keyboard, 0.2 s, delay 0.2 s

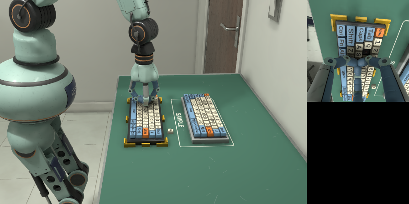R -31 497 1021, 0 100 0, 92 0 -40, 1, tips 0 -9 133, 7 4 133, -8 4 133. Base. Camera 540, 0 43 90, 100 0 0

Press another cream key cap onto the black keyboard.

> f7 x1 thumb 0 4 -2 index -5 -2 -2 middle 3 -2 -1
